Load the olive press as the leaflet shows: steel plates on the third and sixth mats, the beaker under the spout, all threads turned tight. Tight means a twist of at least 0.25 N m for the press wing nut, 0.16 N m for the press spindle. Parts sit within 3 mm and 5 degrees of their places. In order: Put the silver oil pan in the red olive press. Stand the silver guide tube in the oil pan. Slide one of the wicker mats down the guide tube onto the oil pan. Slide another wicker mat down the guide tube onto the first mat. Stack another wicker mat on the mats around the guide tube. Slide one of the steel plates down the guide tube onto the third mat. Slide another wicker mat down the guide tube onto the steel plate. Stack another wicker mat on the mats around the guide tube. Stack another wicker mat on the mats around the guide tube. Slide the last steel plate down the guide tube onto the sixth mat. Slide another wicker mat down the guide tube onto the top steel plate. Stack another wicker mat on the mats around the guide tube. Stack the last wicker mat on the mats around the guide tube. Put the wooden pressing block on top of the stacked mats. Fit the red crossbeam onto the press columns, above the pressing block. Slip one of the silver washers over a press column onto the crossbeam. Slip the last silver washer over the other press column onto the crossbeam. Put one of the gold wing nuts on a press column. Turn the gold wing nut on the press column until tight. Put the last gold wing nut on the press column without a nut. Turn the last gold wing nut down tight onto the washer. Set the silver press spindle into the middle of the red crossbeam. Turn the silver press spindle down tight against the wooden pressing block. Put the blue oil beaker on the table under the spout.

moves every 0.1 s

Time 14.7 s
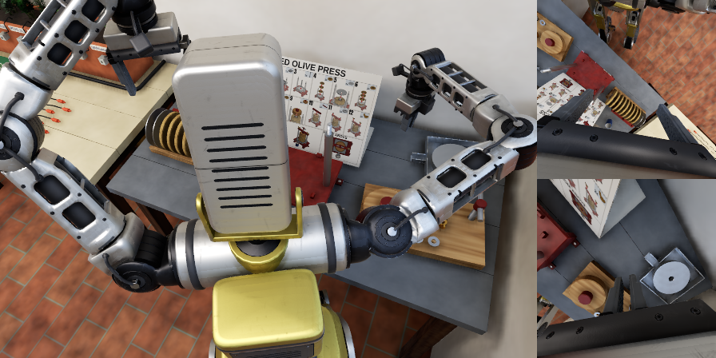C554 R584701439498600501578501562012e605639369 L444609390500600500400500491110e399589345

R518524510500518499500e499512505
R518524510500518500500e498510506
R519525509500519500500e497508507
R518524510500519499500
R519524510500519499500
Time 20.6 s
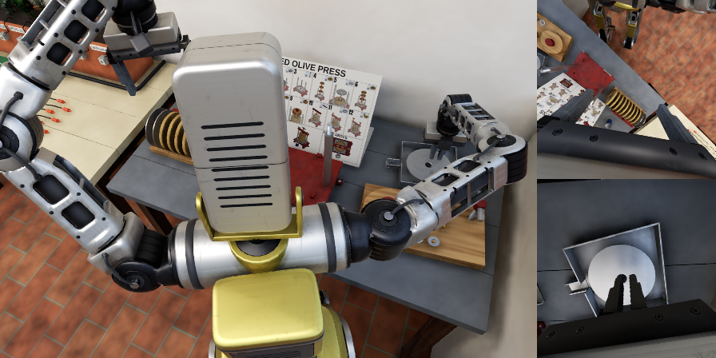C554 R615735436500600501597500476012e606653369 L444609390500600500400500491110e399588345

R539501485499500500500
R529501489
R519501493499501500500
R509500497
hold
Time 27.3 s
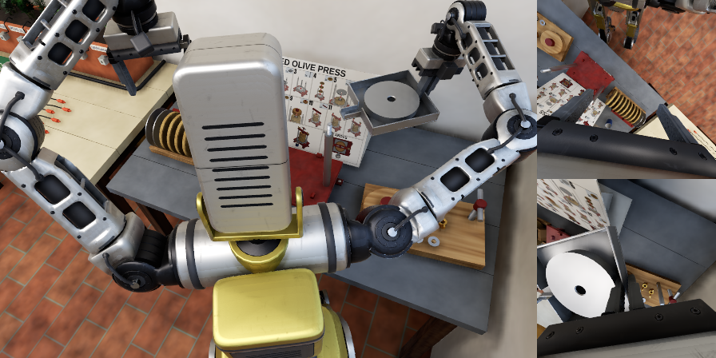C554 R584669437479598496594522525008e604636369 L444609390500600500400500491110e399589345

R459473501500486503500
R457477501500486502500
R456480501499485502500
R454484501499485502500
R454486501499485502500
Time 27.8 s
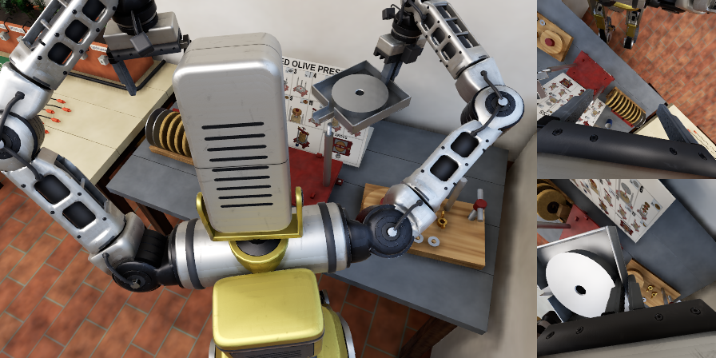C554 R562660438481598491585521548008e595629379 L444609390500600500400500491110e399589345

R454489501499485503500
R454491502499486503500
R453493502499486502500e471488519
R453494502499485502500
R453495501499485502500
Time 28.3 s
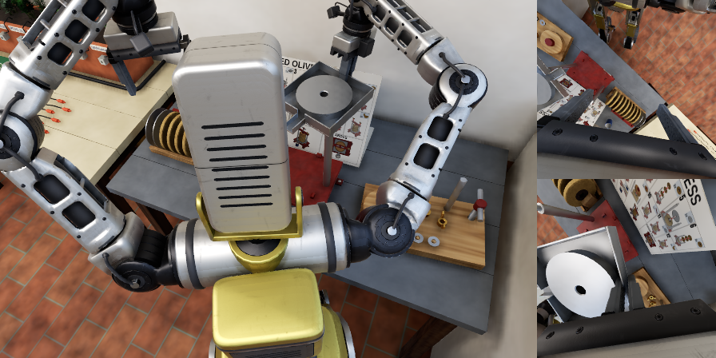C554 R534656441485598486566520573008e581624389 L444609390500600500400500491110e399589345

R453496501499485502500
R454498502499485501500
R456499502499486501500
R462500501498488502500
R470501501498490502500
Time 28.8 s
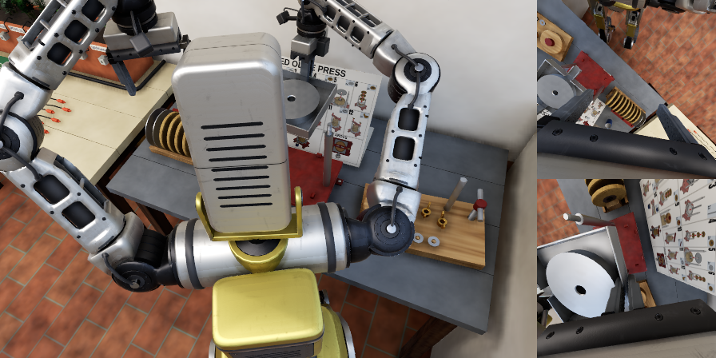C554 R512657443489598484546519587008e563623398 L444609390500600500400500491110e399589345

R481507500498493501500
R491514499498497501500
R498523499
R501529499
R500533499
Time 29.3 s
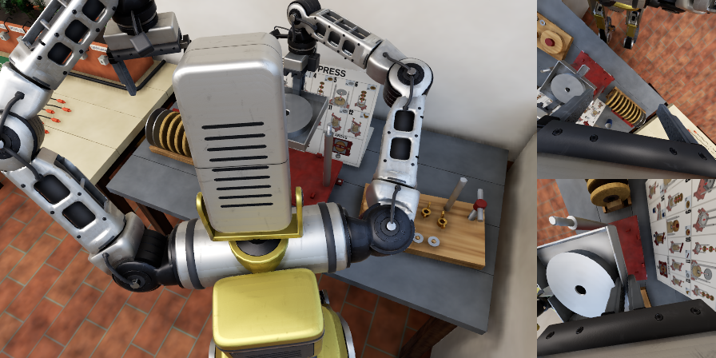C554 R507670444490598484541519590008e561628400 L444609390500600500400500491110e399589345

R500533499
R500533498e501513505
R500532498
R500532498
R501532499
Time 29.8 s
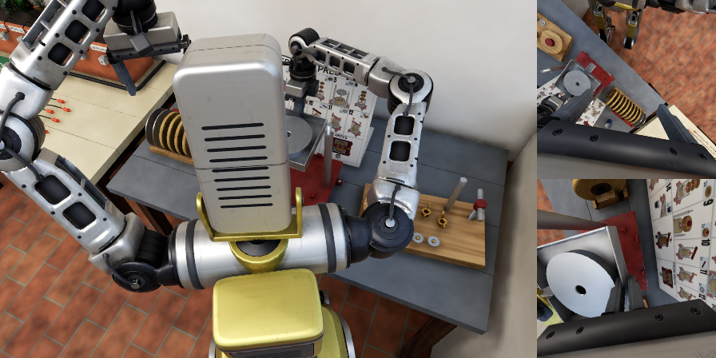C554 R507690443490598484541519589008e564636402 L444609390500600500400500491110e399589345

R500533499
R500532499
R500532498
R500532498
R500530498
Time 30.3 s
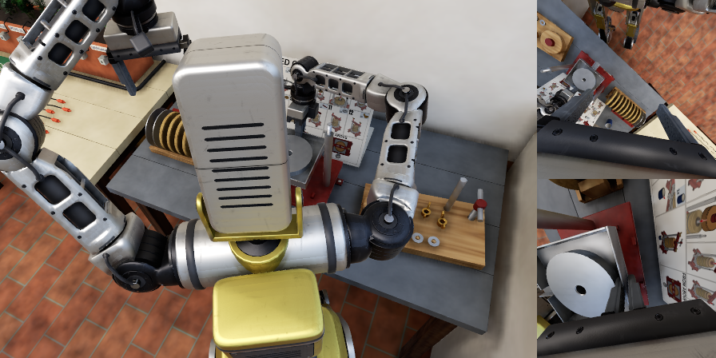C554 R507710443490598484541519589008e565645403 L444609390500600500400500491110e399589345

R500527499
R500519499
R500512499
R499504498
R499499498497500500500
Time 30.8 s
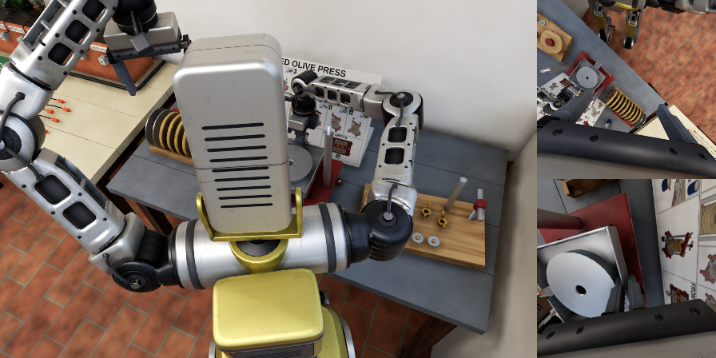C554 R507719443490598484541519589008e564651404 L444609390500600500400500491110e399589345

hold
R500496499496500501500
R500496499496500501500
hold
hold
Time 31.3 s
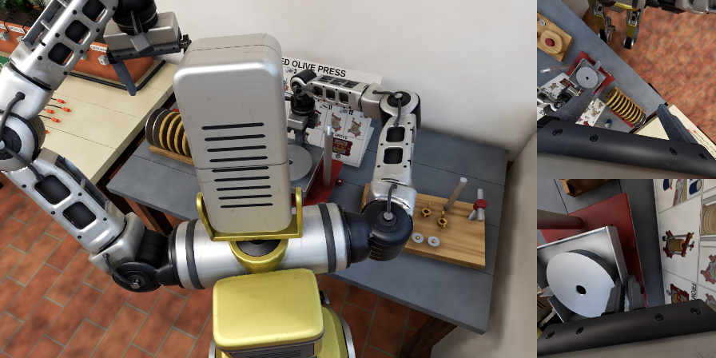C554 R507719443491598482541520589008e563651404 L444609390500600500400500491110e399589345

R501497499497500501500
hold
hold
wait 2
R500497499497500500500
R501497498
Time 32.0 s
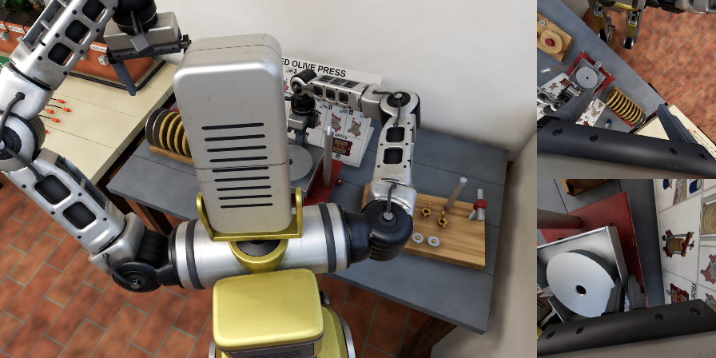C554 R507719444491598481541521589008e563651404 L444609390500600500400500491110e399589345

hold
hold
hold
hold
R500504501497500502500
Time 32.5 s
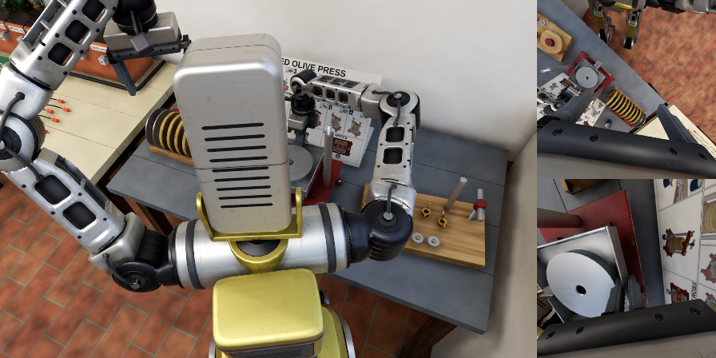C554 R507719443492598481541521589008e563651404 L444609390500600500400500491110e399589345

R501511501
R501511500
R500507499
R500505499
R500506499
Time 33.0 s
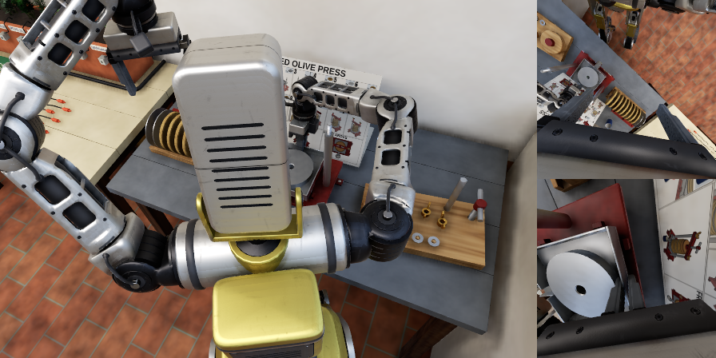C554 R508726444491598481541521589008e562654405 L444609390500600500400500491110e399589345

R500507499
R500507498e497500501
R500503498e498499500
R500502499e500502499
Re501502499
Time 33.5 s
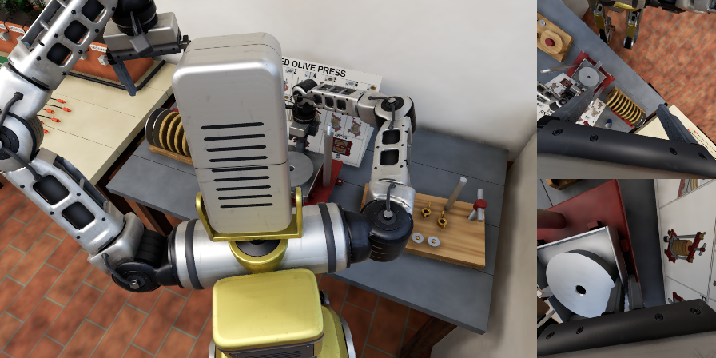C554 R508728444491598481541521589008e561655405 L444609390500600500400500491110e399589345

hold
hold
R500502499501499500500
R500501499504499498500
R500501500507500497500
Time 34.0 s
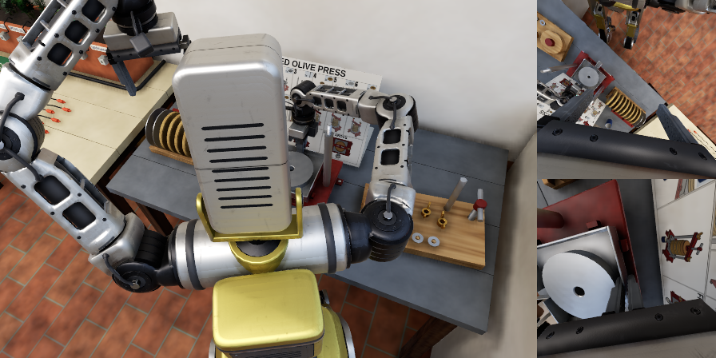C554 R508728444494599487541515590006e562654405 L444609390500600500400500491110e399589345

R500500500508500497500
R500500500507500497500
R500502499508499497507
R500502500
R501499500500500500500
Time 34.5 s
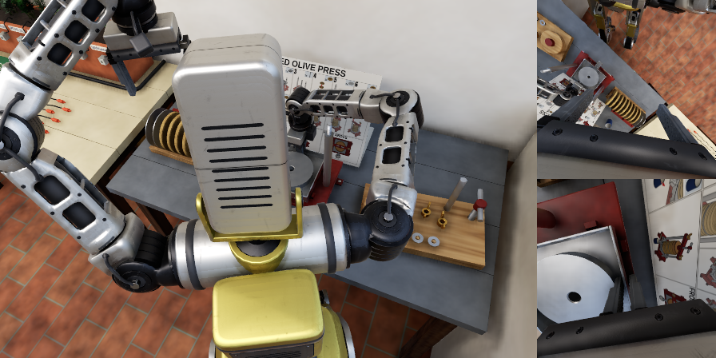C554 R508728445500600501541499591011e563650404 L444609390500600500400500491110e399589345

R500488500
R500474500
R500465500501502502500
R501462499502504503500
R502458497504507506500
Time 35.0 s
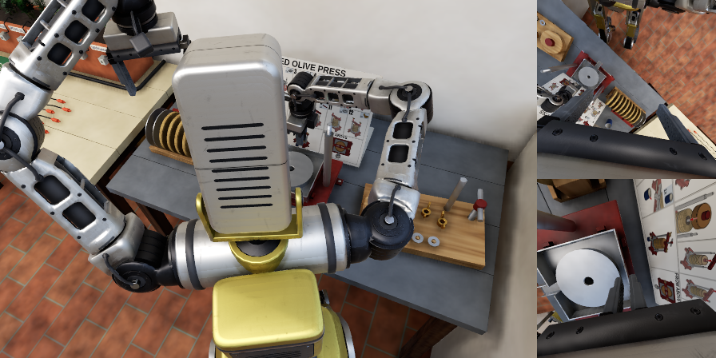C554 R508715444497600502544499590012e567644402 L444609390500600500400500491110e399589345

R503453496507510509500
R505450495508511511500
R505449494508511511500
R505450493507511510500e526482480
R506450493507511510500e524483479
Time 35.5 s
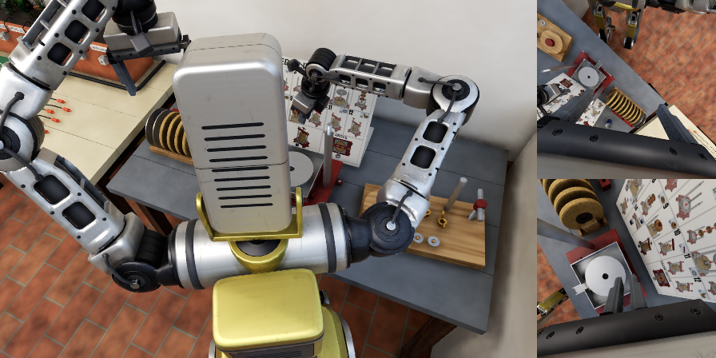C554 R511685441480596521563496577012e582633392 L444609390500600500400500491110e399589345

R507450493508511511500e523486478
R508451492508511511500
R508451491508511511500
R508452491508511510500
R508459492507509508500
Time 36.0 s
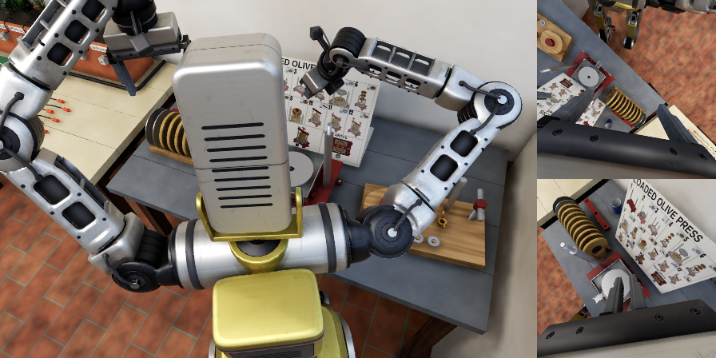C554 R515658436468585542579499562012e593628380 L444609390500600500400500491110e399589345

R507469494505507506500
R504483497503504504500
hold
hold
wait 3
R500501501
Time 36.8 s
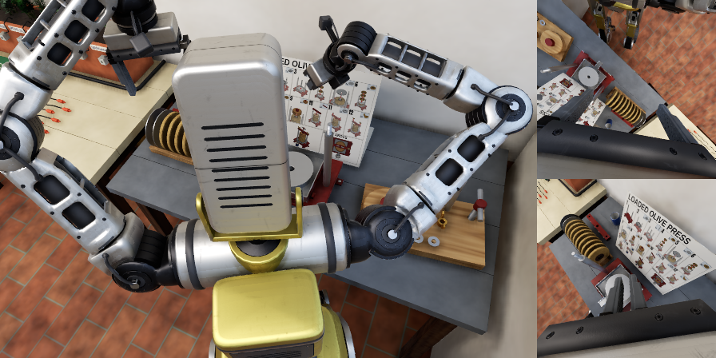C554 R517651435467582547582500558012e596627376 L444609390500600500400500491110e399589345

hold
R500500501
hold
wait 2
B500500497
B500500491
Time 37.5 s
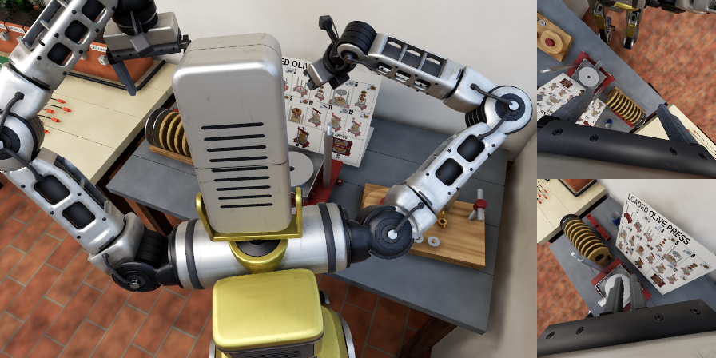C554 R517652435467582547582500558012e596627376 L444609390500600500400500491110e399589346

B500500483
B500500476
R501500500 B500500470
B500500465
L501500500 B500500458
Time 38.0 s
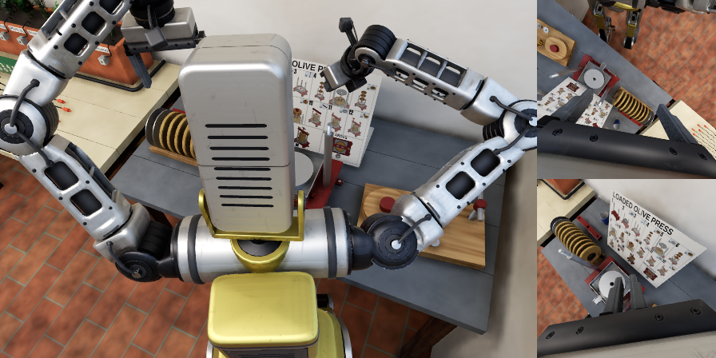C554 R529652432471582550587500549012e602627365 L452609394500600500400500501110e403589354

R501500500 B501500452
B501500447
B500500442
L500500500 B500500437
R500500499 B500500433
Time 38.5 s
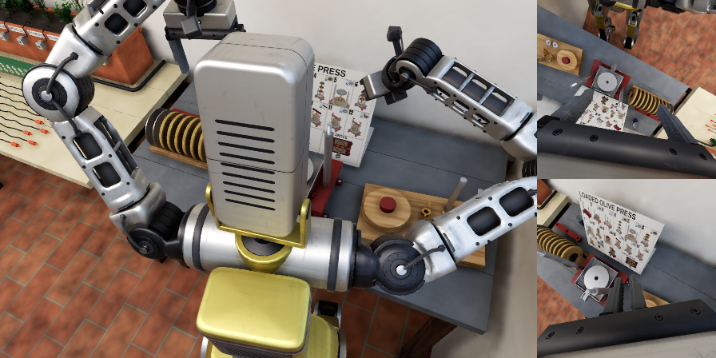C554 R552651420483582555595500530012e610627340 L469609399500600500402500522110e413589371

B500500430
B501500426
B501500423
R501500500 B500500421
B500500419
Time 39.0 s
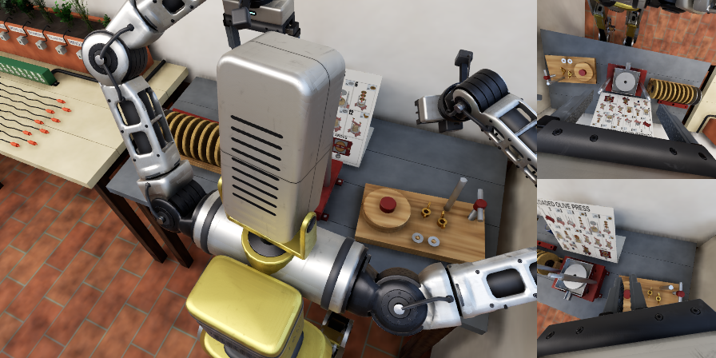C554 R580652397499582558600500502012e611627304 L494609401500600500413500549110e432589390

B500500418
B501500417
L501500500 B501500417
B500500417
L500500500 B500500418
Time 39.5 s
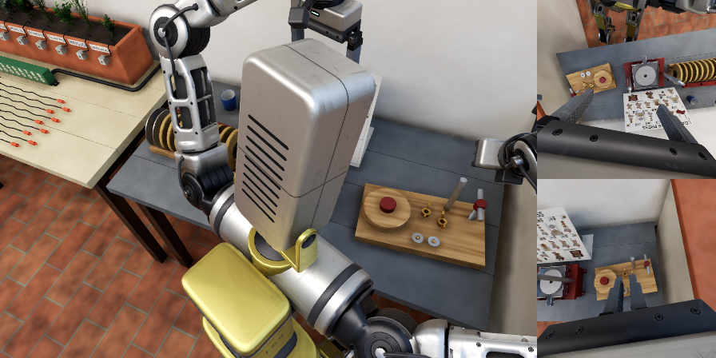C554 R601652364517582555595500470012e601627265 L521609395500600500433500574110e458589404

B501500420
B501500423
B500500425
B500500428
R499500500 B500500431
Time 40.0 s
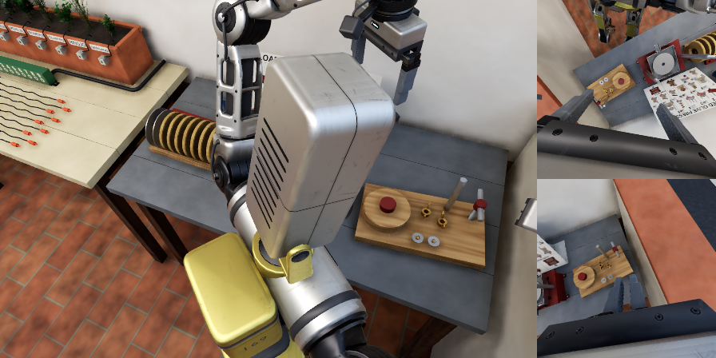C554 R610652332531582549584500446012e582627234 L541609383500600500455500589110e485589409

B500500436
B501500440
B501500445
B500500450
B500500456
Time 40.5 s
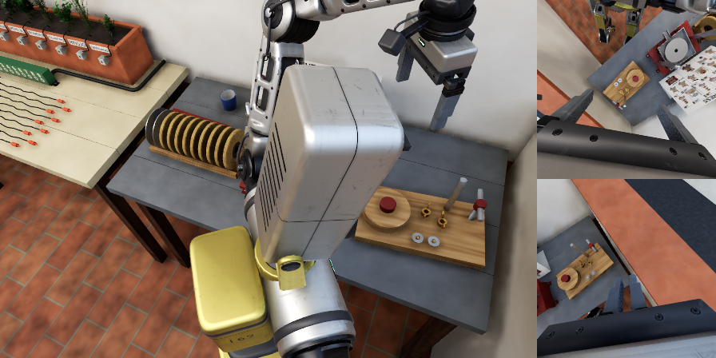C554 R610652301543582539568500426012e561627215 L556609368500600500478500598110e506589407

B500500462
R500500501 L500500501 B500500469
B500500475
L499500501 B500500481
B500500488
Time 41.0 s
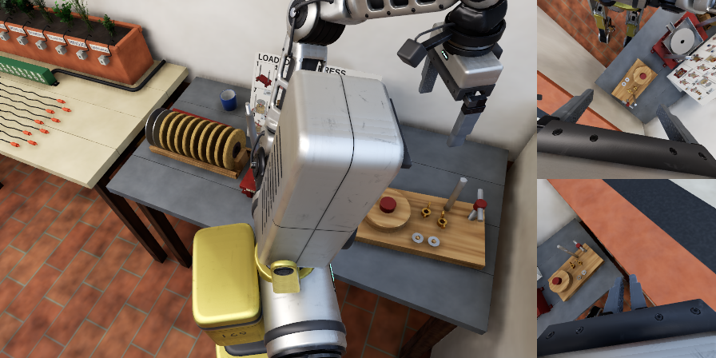C554 R607652288547582534559500419012e549627208 L561609360500600500490500599110e516589404

R501500501 B500500495
hold
hold
hold
hold
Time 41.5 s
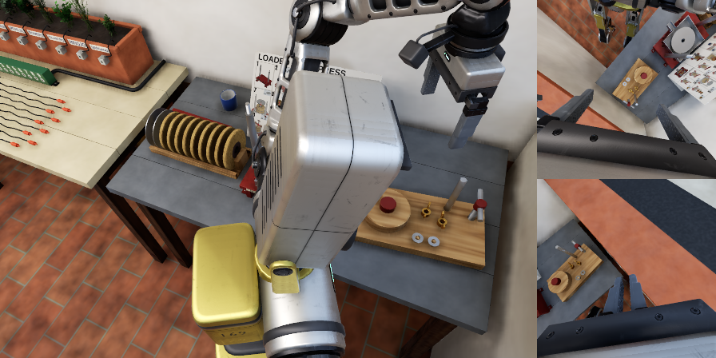C554 R607652287547582534558500419012e548627207 L562609359500600500491500600110e517589404

L509516506500502497500
L518532512499505495500
L524541516498506494500
L526543517499507493500e503518525
L525544517499507493500e502519523
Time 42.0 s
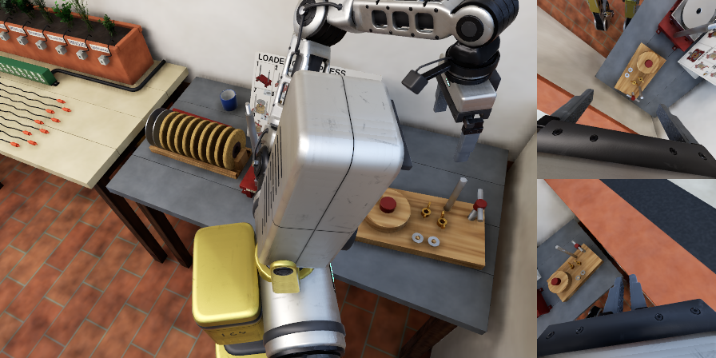C554 R607652287547582534558500419012e548627207 L573628366510599497501503600110e519596415

L525544517499507493500e504521523
L526545517499507494500e505521521
L526545517499507494500e506522519
L525545517499507494500e506523518
L525544517499507494460e506522516
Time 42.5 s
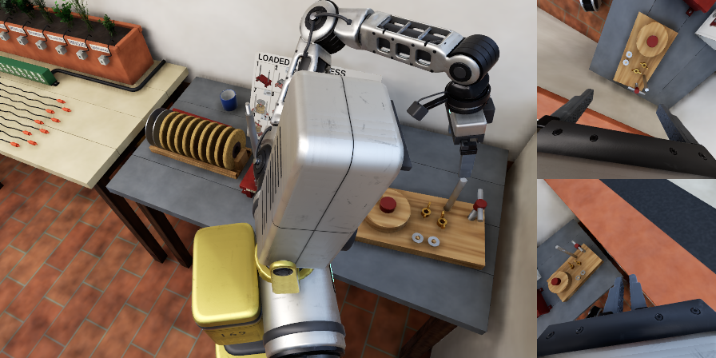C554 R607652287547582534558500419012e548627207 L587653375521598493515504599110e522608426

L525544517500508495460e507522513
L525544518500508495460e507522511
L525544518500507495468e507522510
L525543518500507495500e508521509
L525544519500507496500e510526509
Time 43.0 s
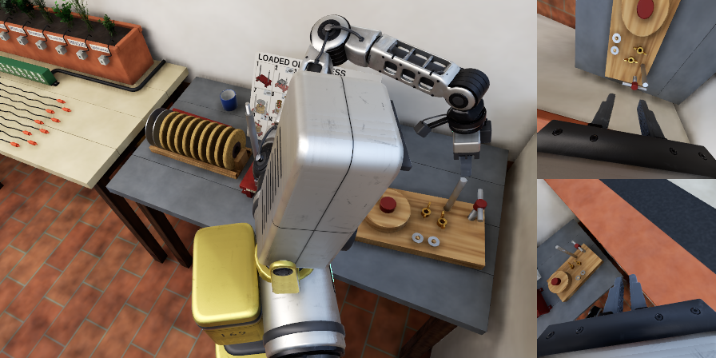C554 R607651287547582534558500419012e548627207 L602678384528595489530502595040e527620432

L524543519500507496500e511529508
L523541518500507496500
L521537516501507497500
L516528513501505498500
L511518508500503498500
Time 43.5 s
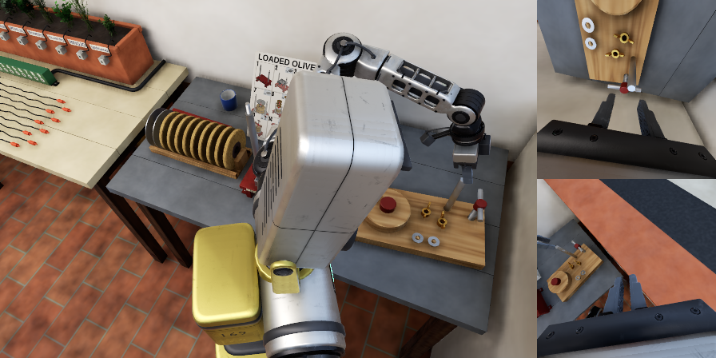C554 R607652287547582534558500419012e548627207 L612697392531594486541500591040e533632434

L505508504500501499500
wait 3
L500500500
hold
hold
L500511500
L500521501
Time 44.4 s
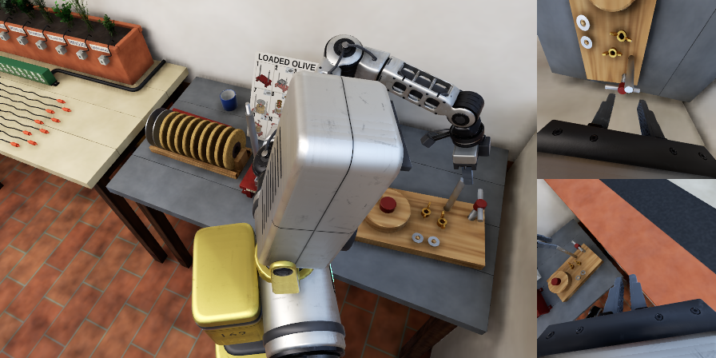C554 R607652287547582534558500419012e548627207 L613700393532594486541500591040e533634434

L500525501
L500525501
L500524500
L500520500
L500512500
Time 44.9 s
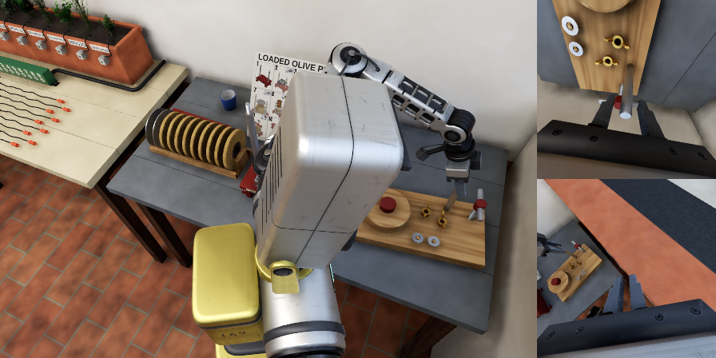C554 R607652287547582534558500419012e548627207 L613713393531594486541500591040e536639434

hold
hold
L500499500500500500460
hold
hold
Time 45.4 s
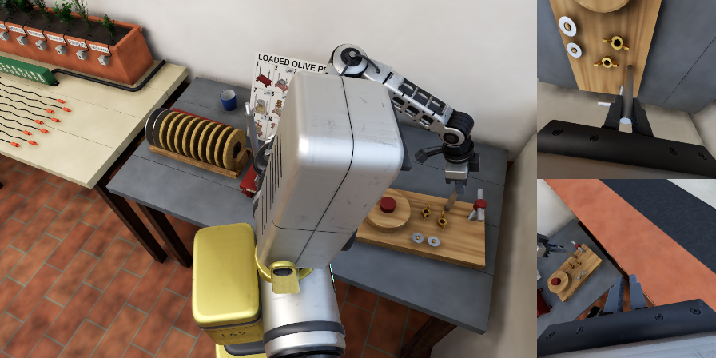C554 R607652287547582534558500419012e548627207 L613714393531594486541500591017e536640434

hold
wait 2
L500485500
L500471499
L498468497
L496472494
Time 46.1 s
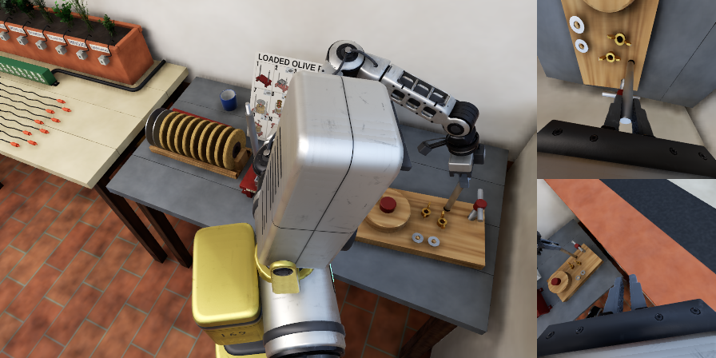C554 R607652287547582534558500419012e548627207 L613705393531594486541500591017e534637434

L492470487
L487467478
L483465473
L482465470
L482466468e500481493
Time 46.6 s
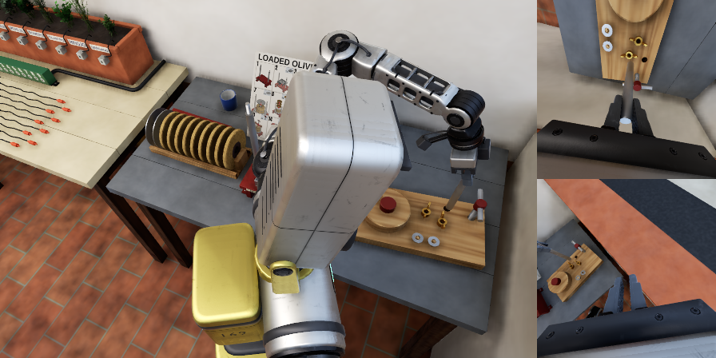C554 R607652287547582534558500419012e548627207 L605687381532594486541500591017e531630434

L483469468e501480491
L485475472e502483491
L488481478
L494489488
hold
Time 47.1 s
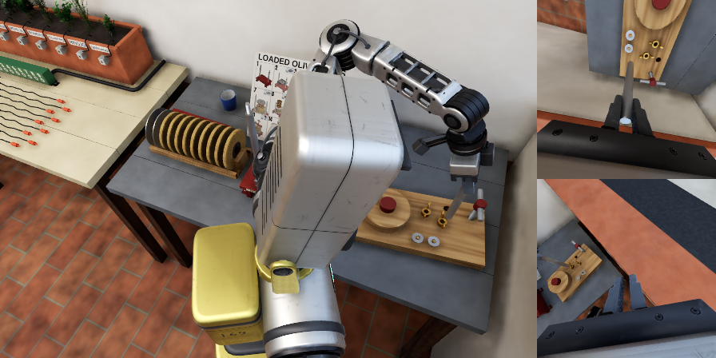C554 R607652287547582534558500419012e548627207 L598675368532594486541500591017e532622430

L500500500
hold
B499500501
B495500506
B487500517
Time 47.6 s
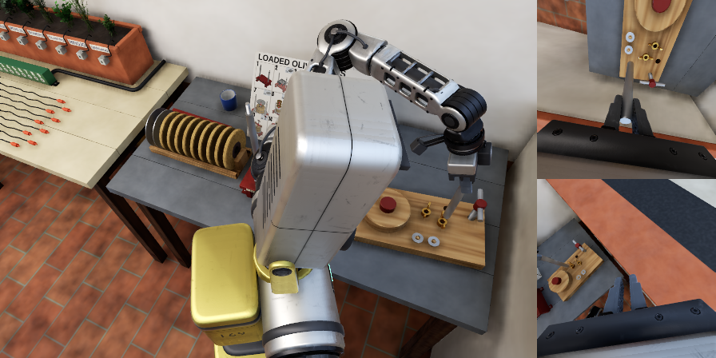C554 R606652288546582534559500419012e548627208 L596675370531594486540500592017e530622430

L499499500 B476499530
R498499501 B466499542
L498498501 B459498551
R499499501 B452498560
B447497567
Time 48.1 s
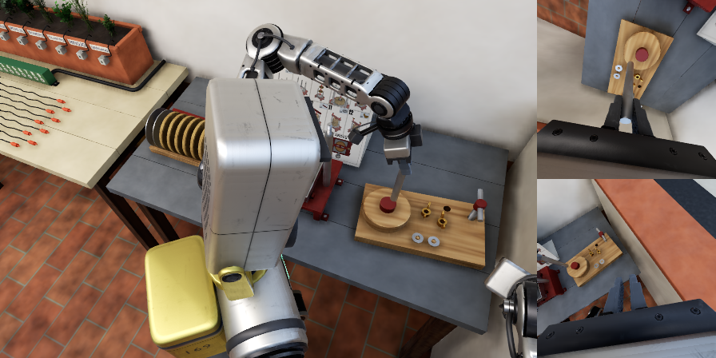C554 R588652308539582542573500432012e547627216 L563675385533594492522500598017e492622432

L498499500 B443496572
B440496574
R500500500 B440496575
B441496574
B444496571
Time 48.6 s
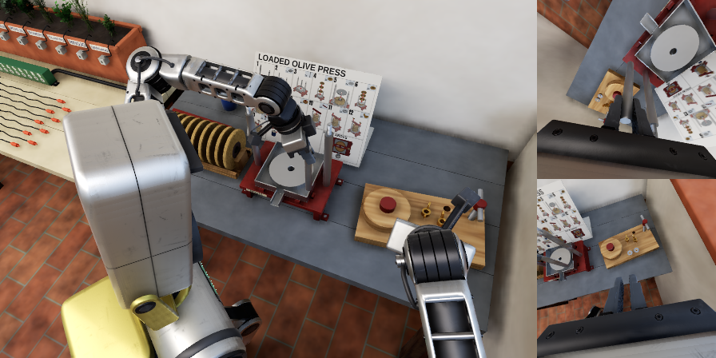C554 R554652329526582552590500455012e541627230 L508675396535594502494500600017e427622421

B448496566
R501500499 B453497559
B460498550
R501500499 L501500500 B469499539
L502500500 B478499528
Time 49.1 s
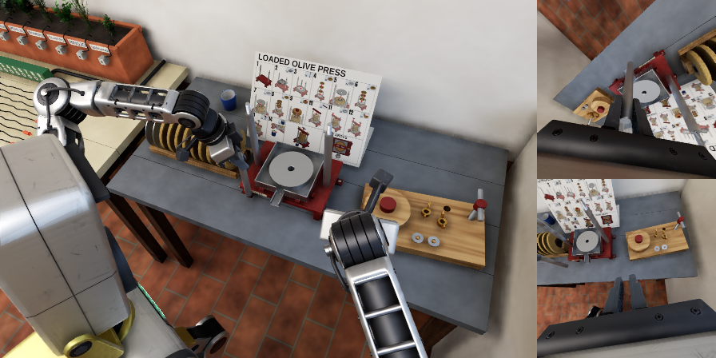C554 R530651337516582556596500473012e534627238 L472675394534594509475500597017e382622401

R502501500 B488500516
R502501499 L502500500
R501501500
hold
hold
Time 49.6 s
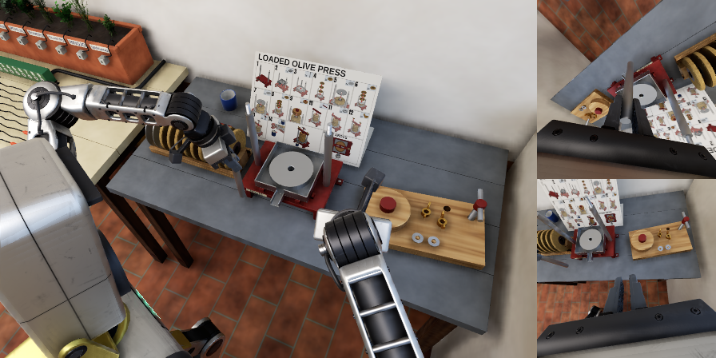C554 R527652337514582556597500475012e534627239 L468675394533594509473500596017e378622398

hold
hold
hold
L513504513500502500500
L526508526500505500500
L534511533500506500500
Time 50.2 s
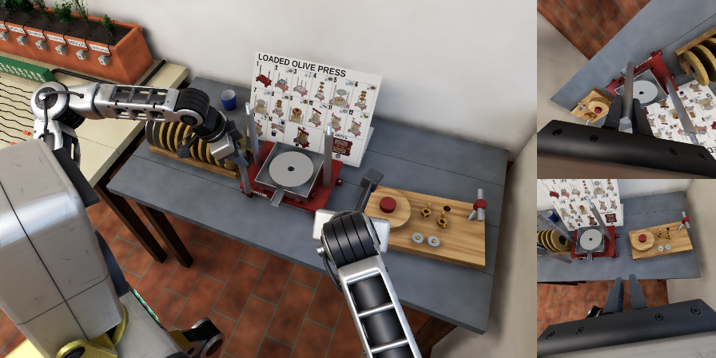C554 R527652337514582556597500475012e533627239 L473677399533594508476500597017e383624399

L536512536500506499500e535509504
L537513537500506499500e538511502
L536514537501506500500e541515501
L535514535501506500500e542517498
L532512532501505499500e540516495
